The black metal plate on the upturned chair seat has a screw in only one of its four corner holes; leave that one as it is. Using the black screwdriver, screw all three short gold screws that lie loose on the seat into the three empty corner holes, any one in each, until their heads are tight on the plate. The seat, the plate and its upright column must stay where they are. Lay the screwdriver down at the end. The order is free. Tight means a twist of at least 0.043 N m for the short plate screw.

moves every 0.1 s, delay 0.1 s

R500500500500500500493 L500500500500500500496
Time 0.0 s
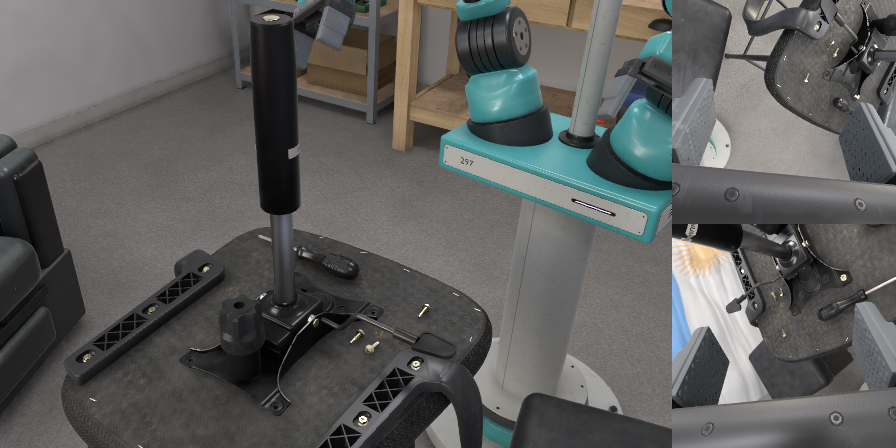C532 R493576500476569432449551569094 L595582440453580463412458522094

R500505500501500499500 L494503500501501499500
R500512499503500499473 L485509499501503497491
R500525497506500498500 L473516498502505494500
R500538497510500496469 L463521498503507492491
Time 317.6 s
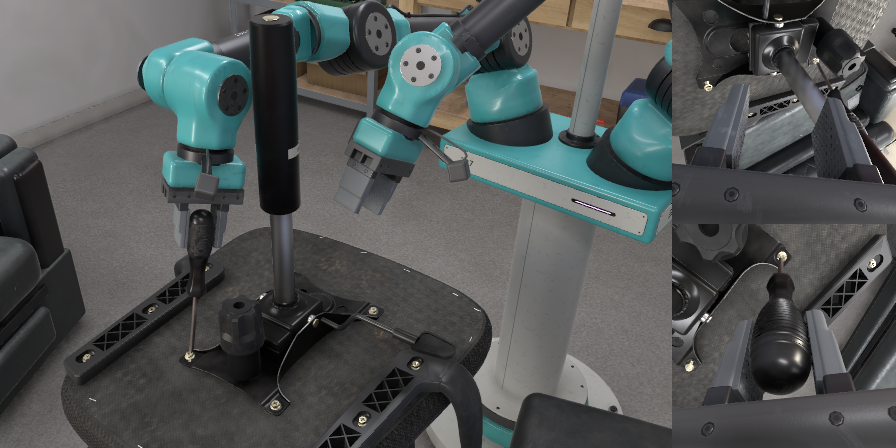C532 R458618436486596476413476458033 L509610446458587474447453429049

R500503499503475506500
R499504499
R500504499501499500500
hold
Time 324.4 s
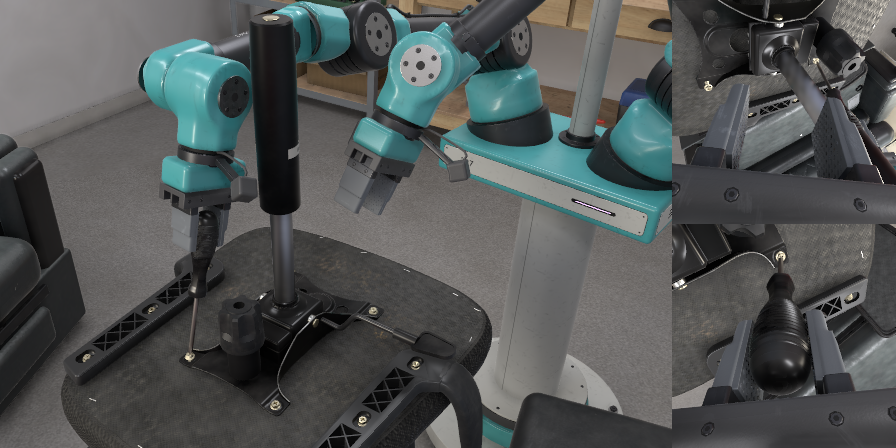C532 R458619436485596476437472428033 L509610446458587474447453429049

hold
hold
R500503500497521495500
R499503501494542490500
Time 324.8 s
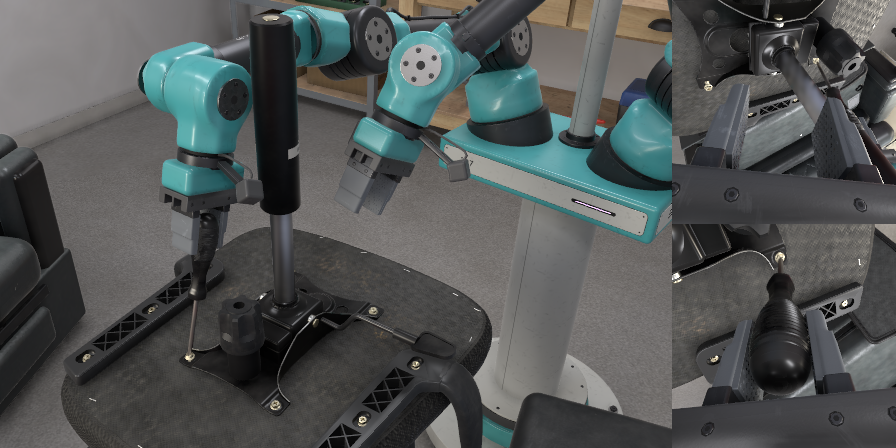C532 R458619436485596476440472425033 L509610446458587474447453429049

R499503501493550488500
R500503501493550488500
R500503501493550488500
R500503501492550487500
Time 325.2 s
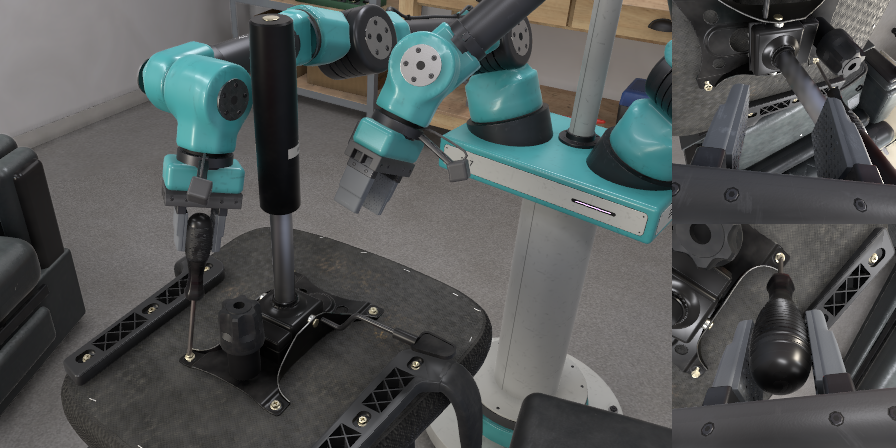C532 R458619436484596476404480482033 L509610446458587474447453429049

R501503501492551487500
R501503500493551487500
R501503500493550488500
R501503500492551487500
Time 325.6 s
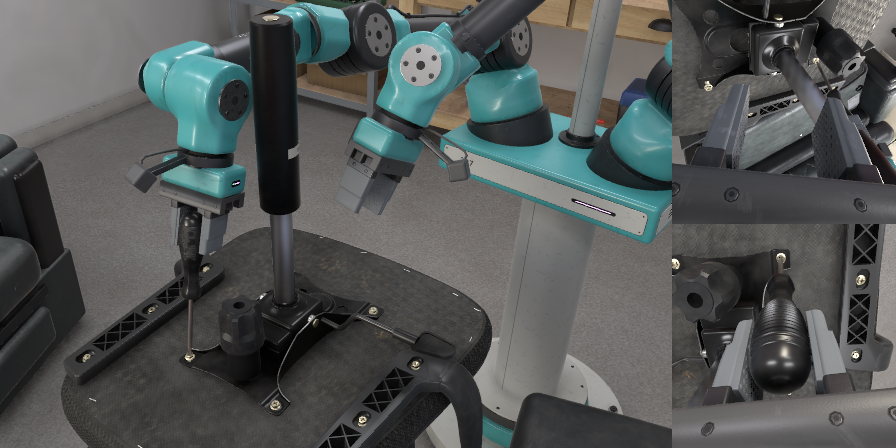C532 R458619436484596477416499554033 L509610446458587474447453429049

R501503500492553487500
R502503499492552487500
R502503499492552487500
R502501500493542489500
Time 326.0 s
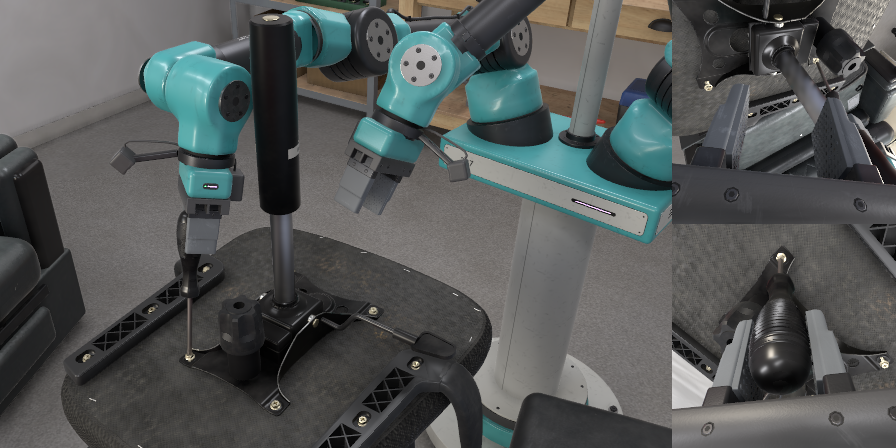C532 R458619437484596479478518596033 L509610446458587474447453429049

R502498500496522494500
R501496501500497500500
R500496500504471507500
R499498500506455511500
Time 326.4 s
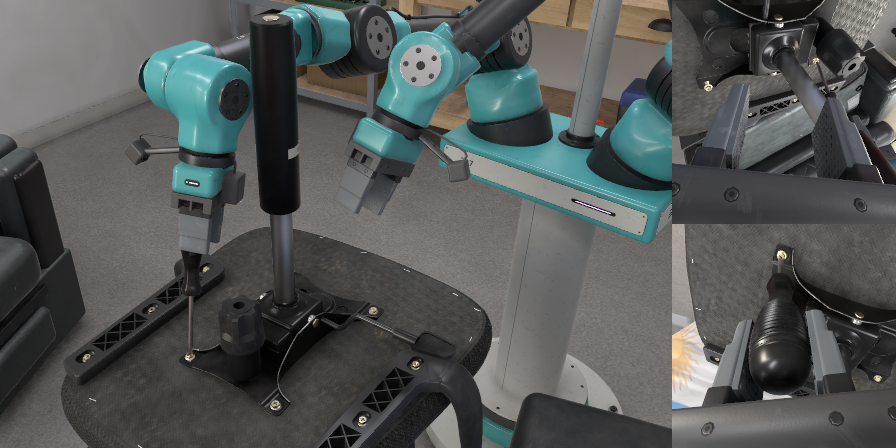C532 R459619437486597478512523597033 L509610446458587474447453429049

R499500500507449512500
R499499500508448512500
R499499499508449512500
R499499499507450512500
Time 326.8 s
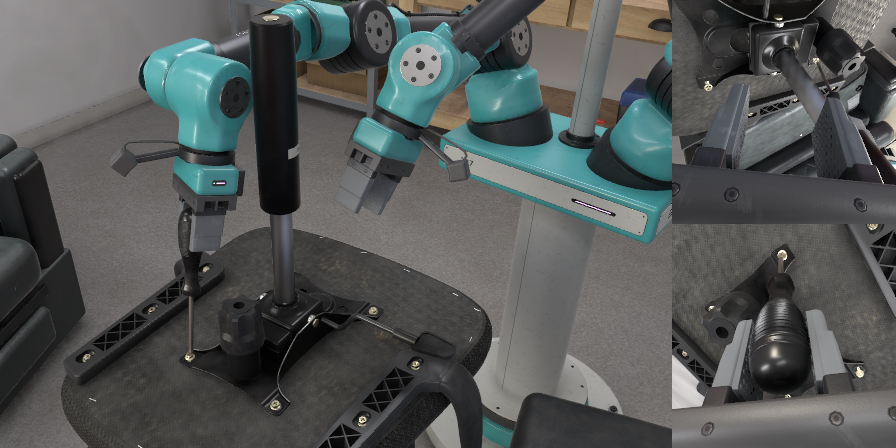C532 R458619437485596478442510581033 L509610446458587474447453429049

R499499499507450512500
R500499499507450512500
R500500499507451511500
R500499499507451511500
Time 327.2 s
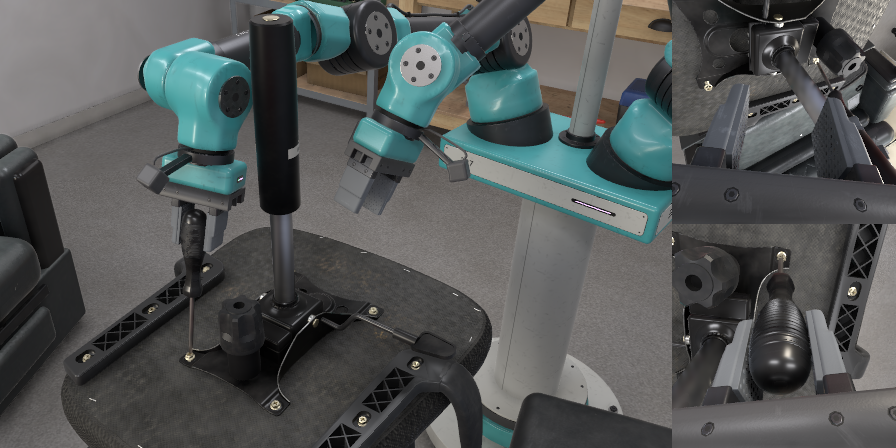C532 R458618436484596477403489520033 L509610446458587474447453429049

R500500499508450512500
R501500499507450512500
R501501499507451511500
R500502500505467508500
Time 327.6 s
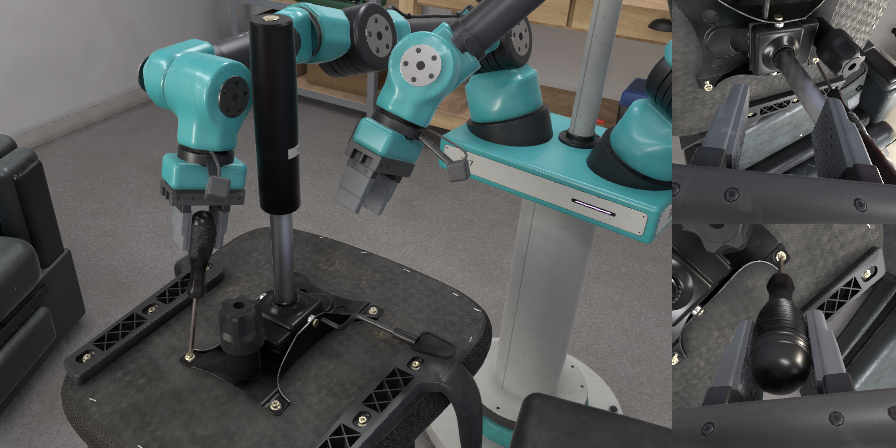C532 R458618436485596476419474448033 L509610446458587474447453429049

R499505499502489503500
R499503499498514496500
R499503500495536491500
R500503501493547489500
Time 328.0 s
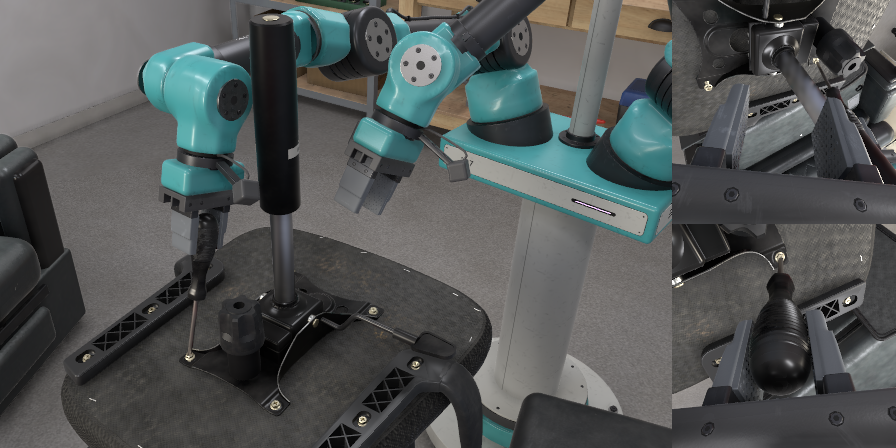C532 R458619436485596476432473432033 L509610446458587474447453429049

R500503501492550488500
R500503501492551488500
R500503501493550487500
R500503500493550487500
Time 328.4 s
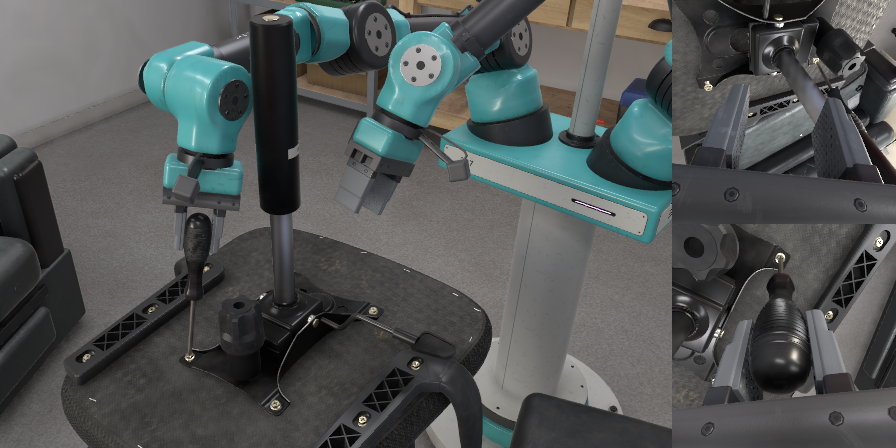C532 R458619436484596476401483498033 L509610446458587474447453429049

R501503500493551487500
R501503500492550488500
R501503501492551487500
R501503500492552487500
